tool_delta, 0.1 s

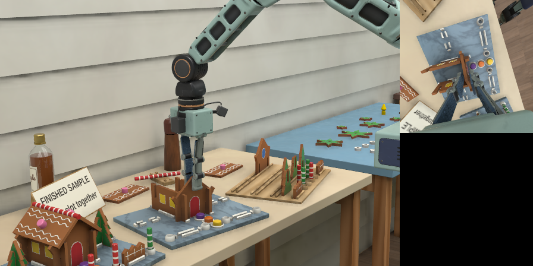R -29 444 1468, 0 100 0, 63 0 -78, 18. Base. Camera 549, -1 22 98, 100 3 0

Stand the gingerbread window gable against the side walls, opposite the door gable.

R501499487500500500504 B500500500
